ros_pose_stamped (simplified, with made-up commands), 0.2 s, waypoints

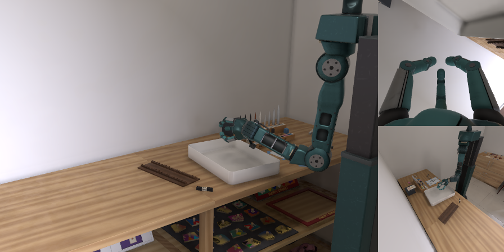R 542 89 167, 97 8 -25, -6 100 8, 24, tips 0 -20 153, 17 10 153, -17 10 153. Base. Camera -838 1274 747, 77 -56 -30, -58 -81 0
pose: {position: {x: 0.5421, y: 0.0895, z: 0.1666}, orientation: {x: 0.000, y: 0.789, z: 0.048, w: 0.612}}
gripper: {position: 0.0236}
thumb: {thumb_x: 0.0000, thumb_y: -0.0203, thumb_z: 0.1527}
index: {index_x: 0.0174, index_y: 0.0101, index_z: 0.1525}
middle: {middle_x: -0.0171, middle_y: 0.0099, middle_z: 0.1529}
base: {forward: 0.0000, left: 0.0000, turn_left: 0.000}

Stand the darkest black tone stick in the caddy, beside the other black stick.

pose: {position: {x: 0.5242, y: 0.1252, z: 0.1577}, orientation: {x: -0.157, y: 0.794, z: 0.035, w: 0.586}}
index: {index_x: 0.0174, index_y: 0.0103, index_z: 0.1525}
middle: {middle_x: -0.0171, middle_y: 0.0101, middle_z: 0.1529}
